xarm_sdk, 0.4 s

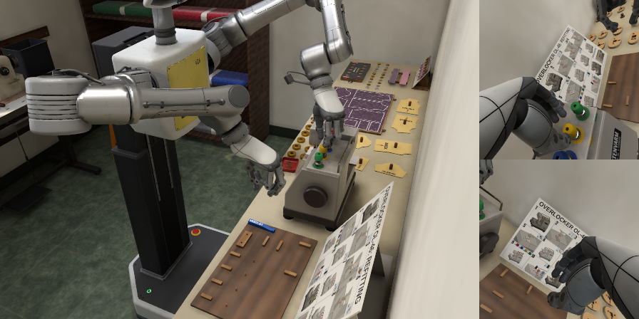R 496 -276 291, 0 0 -100, 100 1 0, 24, tips 15 31 134, 25 71 135, 7 71 135, -11 43 71. L 568 5 290, 0 0 -100, -72 69 0, 26, tips 15 -29 134, 26 -72 135, 7 -72 135, -11 -43 71. Base. Camera 804 -996 894, -38 74 -55, 90 44 -4
right.set_servo_cartesian([495.7, -276.1, 290.8, -179.9, -0.1, 90.4])
right.set_gripper_position(196)
right.move_thumb(15.3, 30.6, 134.2)
right.move_index(25.4, 70.8, 135.3)
right.move_middle(6.5, 70.8, 135.5)
right.move_ring(-10.6, 43.4, 71.1)
left.set_servo_cartesian([567.8, 4.8, 290.1, -180.0, 0.1, -133.5])
left.set_gripper_position(214)
left.move_thumb(15.1, -29.5, 133.8)
left.move_index(25.7, -71.9, 135.3)
left.move_middle(7.1, -71.6, 135.3)
left.move_ring(-10.7, -43.2, 71.2)
base.move(0.0, 0.0, 0.0)

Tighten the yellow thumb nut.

right.set_servo_cartesian([495.7, -276.0, 290.8, -179.9, 0.0, 90.4])
right.set_gripper_position(198)
right.move_thumb(15.4, 30.7, 134.2)
right.move_index(25.5, 71.4, 134.9)
right.move_middle(6.5, 70.5, 135.1)
right.move_ring(-10.6, 43.7, 70.5)
left.set_servo_cartesian([567.5, 4.6, 302.7, -180.0, 0.0, -133.6])
left.set_gripper_position(216)
left.move_thumb(15.5, -29.6, 133.8)
left.move_index(25.9, -72.4, 135.3)
left.move_middle(7.0, -72.1, 135.2)
left.move_ring(-10.7, -43.0, 70.6)
base.move(0.0, -0.1, 0.0)
